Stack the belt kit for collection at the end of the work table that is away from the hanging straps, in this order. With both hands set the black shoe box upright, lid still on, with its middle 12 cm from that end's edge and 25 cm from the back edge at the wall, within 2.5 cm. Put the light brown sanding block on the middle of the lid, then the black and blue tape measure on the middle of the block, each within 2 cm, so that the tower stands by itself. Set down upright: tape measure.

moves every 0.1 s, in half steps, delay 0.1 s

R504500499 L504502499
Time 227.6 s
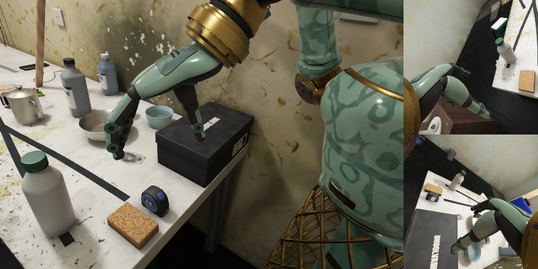C533 R510539409500600500406500465081t513490603i518589604m503590605e545487370 L494537311500600500593500536080t513510603i518411604m503411605e560501285

Lt506497501i500497499m500499500
R501502499 Lt531478501i501492497m500492499
R501502499 Lt549452489i503479488m500481496
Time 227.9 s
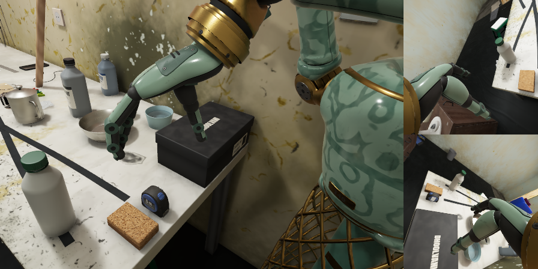C533 R510538409500600500406500465081t513490603i518589604m503590605e545487370 L494537311500600500593500536080t514510603i518411604m503410605e560501285

Lt544429472i504473481m500470487
Lt513422460i504476481m500470483
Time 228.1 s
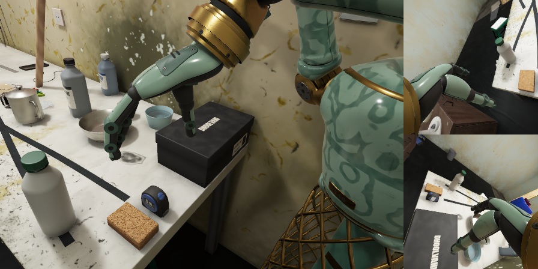C533 R510539409500600500406500465081t513490603i518589604m503590605e545487370 L494537311500600500593500536078t540494605i519404601m503403605e560501285

Lt491443467i502485485m500483488
Li501495494m500491492
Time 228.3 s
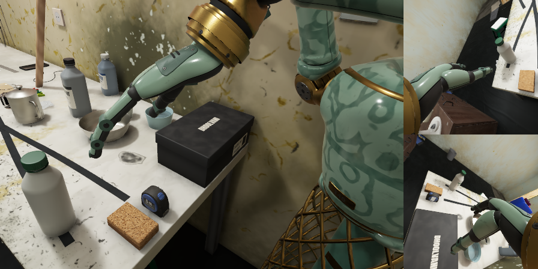C533 R510539409500600500406500465081t513490603i518589604m503590605e545487370 L494537311500600500593500536041t567434574i522383586m503378592e560501285

Li500498497m500495495
Lt493495498i500500499
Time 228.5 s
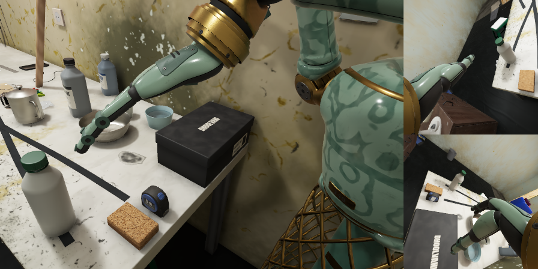C533 R510539409500600500406500465081t513490603i518589604m503590605e545487370 L494537311500600500593500536026t553417565i522381584m503375589e560501285

R504506499 L501506499t494497499i500500499
R504520499e500518500 L501520499e499518501
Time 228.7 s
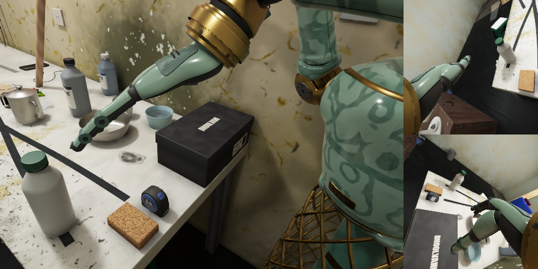C533 R510539409500600500406500465081t513490603i518589604m503590605e545487370 L494537311500600500593500536026t551415564i522382585m503372586e560501285

R501536499e500536500 L504538499i500499499e500536500
R501546499e499544499 L504548499t500499499i501496495e500544500
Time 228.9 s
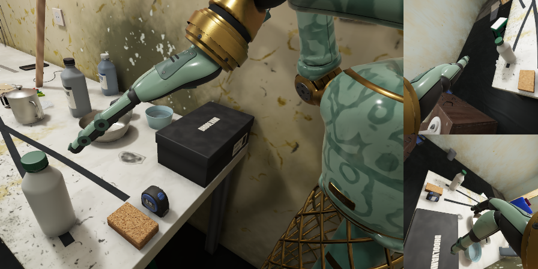C533 R510541409500600500407500464081t513490603i518589604m503590605e545489370 L493539311500600500593500536023t547413563i522383586m503371585e560503285

R501550499e497542500 L503550497e499542499
R503546500e499540499 L503544497e499540499
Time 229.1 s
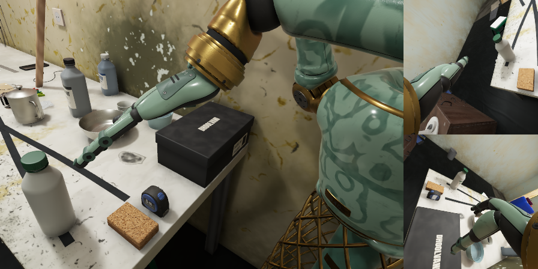C533 R510546409500600500407500464081t513490603i518589604m503590605e545494370 L494545311500600500594500535024t546413563i522383585m503371585e560508285

R504536499e501538499 L504536499e500538503
R504520499e504534499 L504522499e501532504
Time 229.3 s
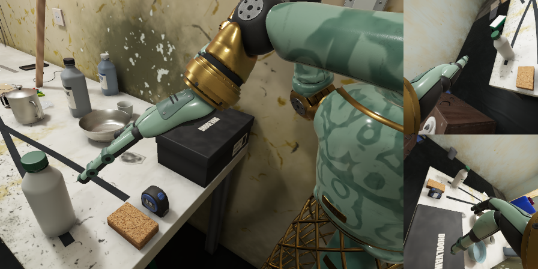C533 R510551409500600500407500464081t513490603i518589604m503590605e545498370 L493550311500600500593500536024t547413562i522382584m503371585e560512285

hold
hold
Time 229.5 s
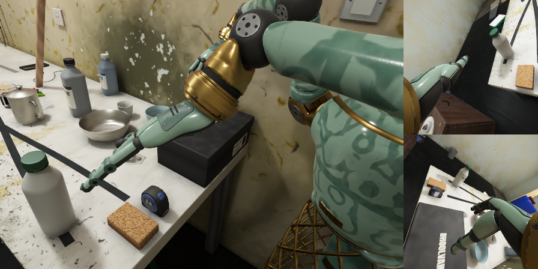C533 R510554409500600500406500465081t513490603i518589604m503590605e545502370 L494553311500600500593500536024t547413562i522382584m503371585e560516285

hold
hold
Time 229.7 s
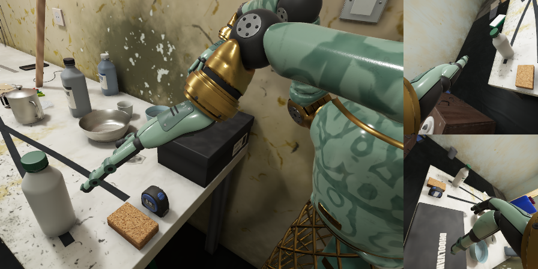C533 R510553409500600500406500465081t513490603i518589604m503590605e545502370 L494552311500600500593500536023t547413562i522382584m503371585e560516285

hold
Le496506499
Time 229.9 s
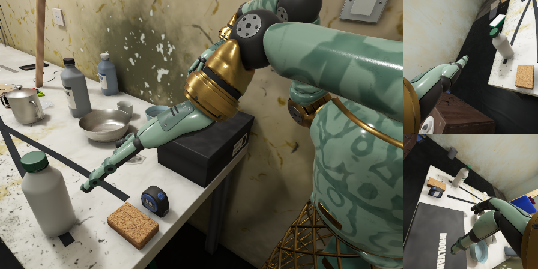C533 R510553409500600500406500465081t513490603i518589604m503590605e545502370 L494552311500600500593500536023t547413562i522382584m503371585e560516285

Le489516491
Le483524488
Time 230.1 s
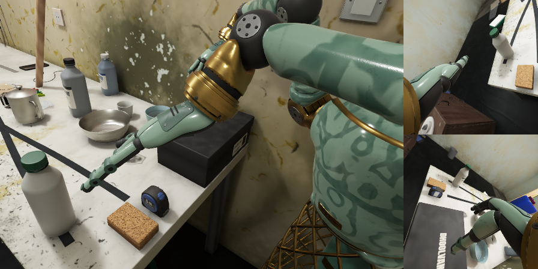C533 R510553409500600500406500465081t513490603i518589604m503590605e545502370 L494552311500600500593500535023t547413562i522382584m503371585e560517285

Le482528490
Le483528491
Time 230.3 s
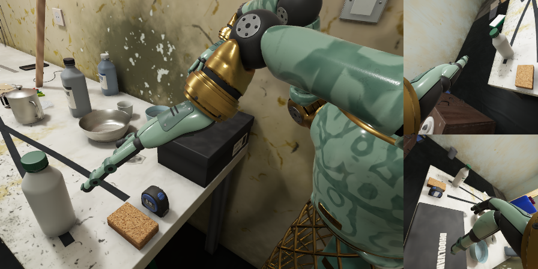C533 R510553409500600500406500465081t513490603i518589604m503590605e545502370 L494552311500600500593500536023t547413562i522382584m503371585e557521283

R501504501500502500500 L506504503497504503500
R500506503500504497500 L510508510493508507500e497508491
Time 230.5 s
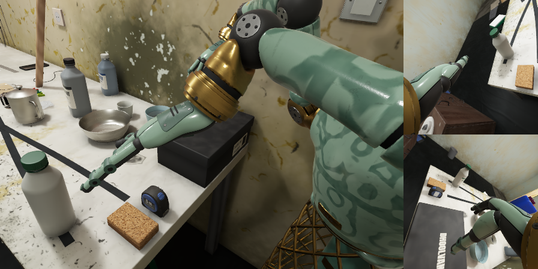C533 R510554409500600500406500465081t513490603i518589604m503590605e545502370 L494553312500600499594501534023t547413562i522382584m503371585e556523282

R500508506499506496500 L512510516488514511500
R498510507497508494500 L515516522486518514500
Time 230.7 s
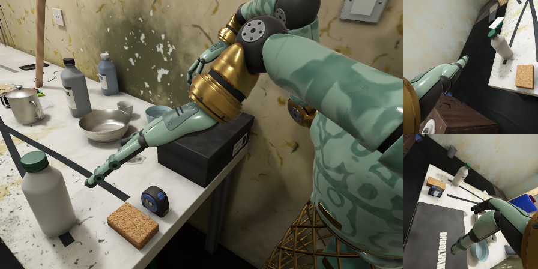C533 R510554410502600499406502467081t513490603i518589604m503590605e544503370 L495554313495600495595506529023t547413562i522382584m503371585e556523281

R498510510497510491500 L519520526484522515500
R498512510499510490500 L521522527481524518500
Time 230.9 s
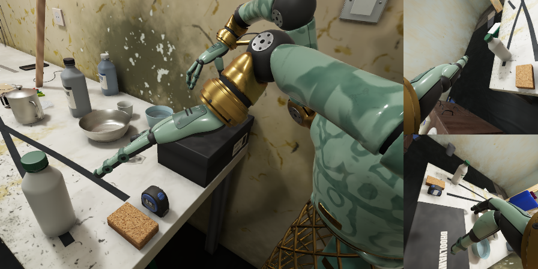C533 R509555411505600498405504471081t513490603i518589604m503590605e543503371 L496556316488599489597514521023t547413562i522382584m503371585e556523280

R498514510497512491500 L522522529480524519500
R497512511497512491500 L521520530481526518500
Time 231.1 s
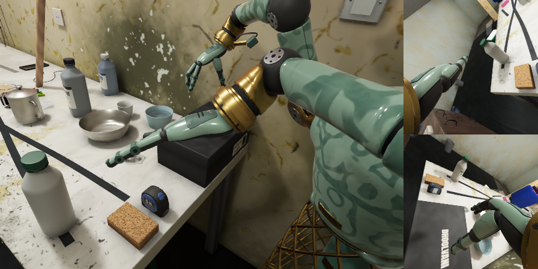C533 R509557412508600497404507473081t513490603i518589604m503590605e542504371 L498557319482597484597521513023t547413562i522382584m503371585e557523279

R497512511497510491500 L521522530481526518500
R497514511499510493500 L521524527480524519500
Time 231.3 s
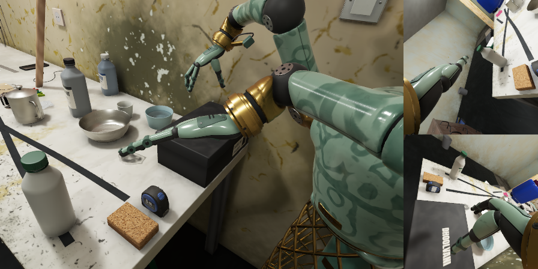C533 R508558414512599495403511479081t513490603i518589604m503590605e539505373 L500560323471593478595530498023t547413562i522382584m503371585e557522280

R497514511500512492500 L522522529480526519500
R498512510499512490500 L522522529481526518500
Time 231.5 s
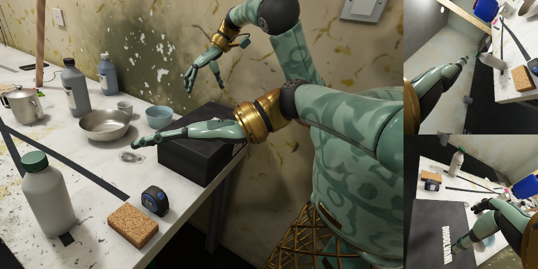C533 R508559415514599495403513482081t513490603i518589604m503590605e538506373 L501562325463590475593535490023t547413562i522382584m503371585e557522280

R498512510497512491500 L521522527481524518500
R497512511497512491500 L521522527481524518500
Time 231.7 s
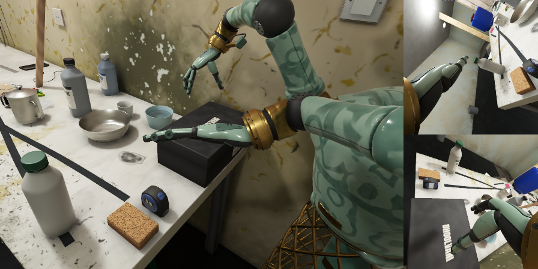C533 R507560416518598493402517486081t513490603i518589604m503590605e536507374 L503564328454585473589540478023t547413562i522382584m503371585e557521282

R497512511497510491500 L521524527480526519500
R497514508497510491500 L521524527478526518500
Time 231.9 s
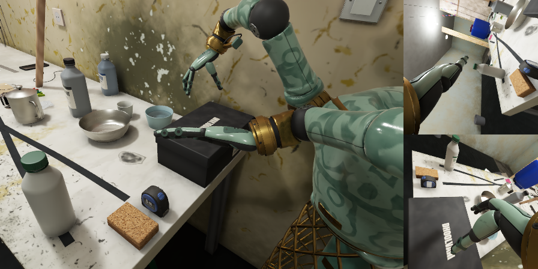C533 R507562418522597490403521491081t513490603i518589604m503590605e534509376 L505567332443577471581546463023t547413562i522382584m503371585e556521285

R497514511497512491500 L521522527480524517500e493508521
R497512511497512491500 L521522527481524518500
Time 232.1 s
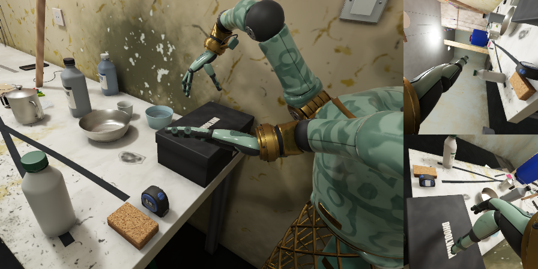C533 R506563419525596488403525495081t513490603i518589604m503590605e532510377 L507569335435570471574547452023t547413562i522382584m503371585e555522288

R498512510497512491500 L521524527480526519500
R497512511499512490500 L519524526480526519500
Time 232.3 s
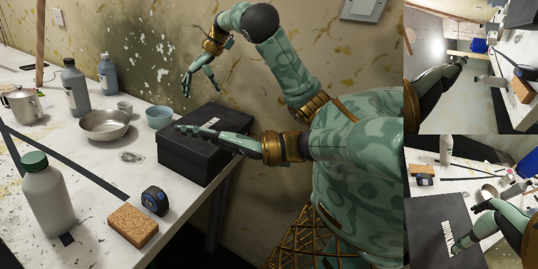C533 R506565420528595486404528499081t513490603i518589604m503590605e531512378 L509571339427563472565548441023t547413562i522382584m503371585e555523291

R497512511499510490500 L519524526480526519500e491514522
R497514511499510493500 L519524526480526519500e487524518
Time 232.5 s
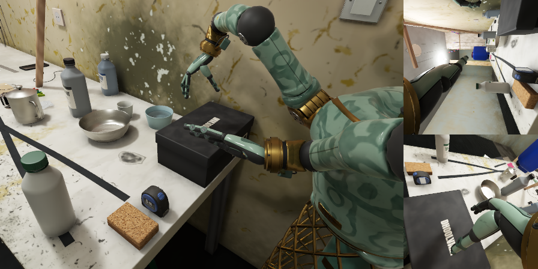C533 R505566421531594484405531502081t513490603i518589604m503590605e530512379 L510573341422557474557548433023t547413562i522382584m503371585e555523293

R497514511499512493500 L519524526481524518500e484530510
R498512510497512491500 L519524526481524518500e483536505
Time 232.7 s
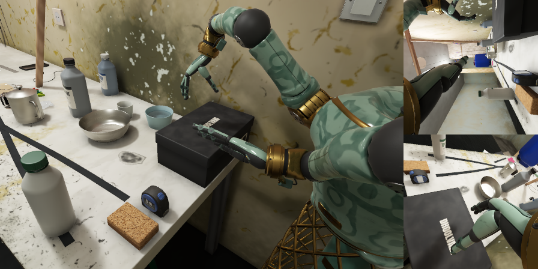C533 R505567422533593482406534506081t513490603i518589604m503590605e529514380 L512575344416549478546546425023t547413562i522382584m503371585e553526295

R498512510497512491500 L519524526480526519500e484538501
R497514511497512491500 L518524524480526519500e486538500
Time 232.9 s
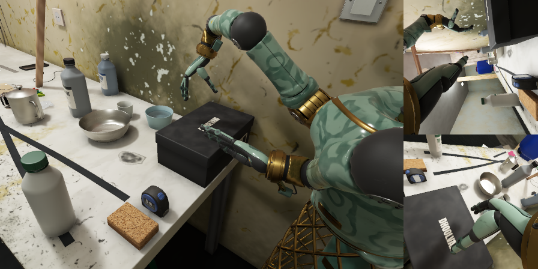C533 R504568424535591480408538510081t513490603i518589604m503590605e527515382 L513577348410541483536543417023t547413562i522382584m503371585e551530296

R497512511497510491500 L516524526480524519500e487536498
R498512510497510491500 L516522526480524519500e489534494
